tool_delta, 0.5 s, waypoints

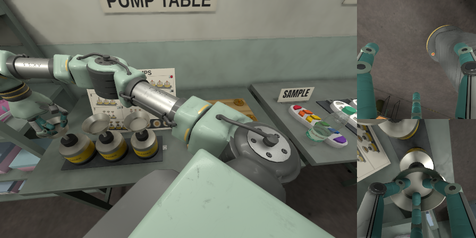R -454 383 301, -1 100 0, -69 0 -72, 26, tips 0 -22 146, 18 11 146, -17 10 146. L -456 379 -196, 0 100 0, 35 0 94, 142, tips 0 82 147, 71 -41 147, -71 -41 147. Base. Head -50 48. Camera 568, 0 74 67, 100 0 0

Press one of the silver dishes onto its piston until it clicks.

R501500515500501500508t500497501i504501502m495503502 L501500500500500500500 B500500500
